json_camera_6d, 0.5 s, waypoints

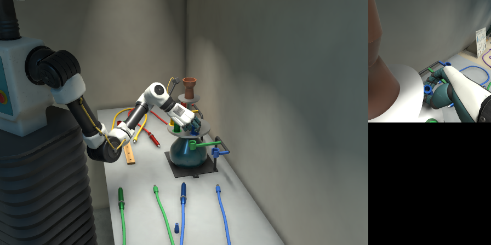R 41 19 1542, 38 59 72, 71 31 -63, 18, tips 17 30 125, 24 63 126, 6 63 125, -10 43 55, -22 42 50. Base. Camera 922, 1 -90 -44
{"arm": {"position": [0.041, 0.019, 1.542], "rotation": [0.594, -0.747, 0.299, 0.711, 0.315, -0.629], "gripper": 0.018, "thumb": [0.017, 0.030, 0.125], "index": [0.024, 0.063, 0.126], "middle": [0.006, 0.063, 0.125], "ring": [-0.010, 0.043, 0.055], "little": [-0.022, 0.042, 0.050]}, "base": [0.000, 0.000, 0.000]}

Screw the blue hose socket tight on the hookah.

{"arm": {"position": [0.044, 0.020, 1.540], "rotation": [0.182, -0.848, 0.498, 0.977, 0.101, -0.185], "gripper": 0.027, "thumb": [0.016, 0.025, 0.125], "index": [0.025, 0.067, 0.126], "middle": [0.006, 0.068, 0.125], "ring": [-0.010, 0.043, 0.056], "little": [-0.021, 0.041, 0.051]}, "base": [0.000, 0.000, 0.000]}
